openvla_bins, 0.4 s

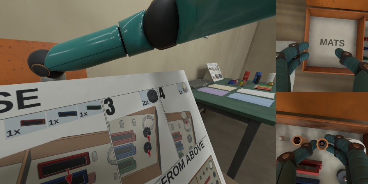R -305 103 380, -32 74 59, 72 -21 66, 13, tips 0 -16 145, 12 13 147, -12 14 147. L -521 52 47, -23 75 61, 82 -19 54, 52, tips 0 35 146, 12 -34 147, -12 -34 147. Base. Head -34 18. Camera 286, 0 -95 -31

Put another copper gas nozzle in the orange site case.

127 135 131 128 128 128 0 128 128 128 128 128 128 128 128 128 128 128 128 128 128 128 105 128 128 128 128 128 128 128 128 128 128 128 128 128 128
